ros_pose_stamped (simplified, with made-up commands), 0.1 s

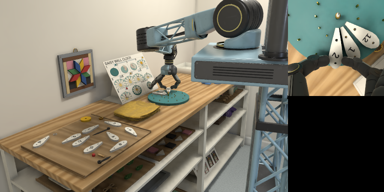R 525 -667 42, 2 1 -100, 96 28 3, 27, tips 0 -27 158, 30 125 156, 0 23 161, -30 124 157. Base. Camera 4 1023 583, 37 -87 -32, -93 -38 -3
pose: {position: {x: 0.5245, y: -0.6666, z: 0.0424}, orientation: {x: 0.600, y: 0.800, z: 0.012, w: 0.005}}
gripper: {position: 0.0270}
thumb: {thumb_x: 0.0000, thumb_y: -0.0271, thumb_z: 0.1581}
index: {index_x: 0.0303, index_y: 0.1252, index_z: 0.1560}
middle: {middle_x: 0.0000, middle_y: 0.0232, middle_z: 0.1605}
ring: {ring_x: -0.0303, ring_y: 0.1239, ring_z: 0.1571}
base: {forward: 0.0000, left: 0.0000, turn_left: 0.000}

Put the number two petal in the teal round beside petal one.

pose: {position: {x: 0.5246, y: -0.6668, z: 0.0372}, orientation: {x: 0.599, y: 0.800, z: 0.009, w: 0.002}}
gripper: {position: 0.0121}
thumb: {thumb_x: 0.0000, thumb_y: -0.0182, thumb_z: 0.1533}
index: {index_x: 0.0303, index_y: 0.1253, index_z: 0.1559}
middle: {middle_x: 0.0000, middle_y: 0.0092, middle_z: 0.1541}
ring: {ring_x: -0.0303, ring_y: 0.1238, ring_z: 0.1573}
